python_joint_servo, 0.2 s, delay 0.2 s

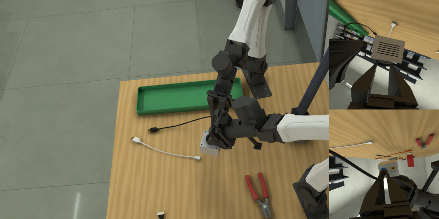R joints 51 -17 143 -8 84 -8, 288 -6 112, 49 74 -46, -85 51 -7, 10. L joints 45 -29 147 -4 100 18, 312 67 135, 75 -52 -41, 48 85 -21, 32. Camera 481 1106 1293, -3 -72 -69, -98 16 -13
right.servo_j([0.882, -0.305, 2.497, -0.142, 1.474, -0.134])
right.gripper.move(0.010)
left.servo_j([0.792, -0.500, 2.562, -0.065, 1.739, 0.311])
left.gripper.move(0.032)

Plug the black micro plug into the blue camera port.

right.gripper.move(0.000)
left.servo_j([0.814, -0.500, 2.562, -0.065, 1.745, 0.337])
left.gripper.move(0.022)
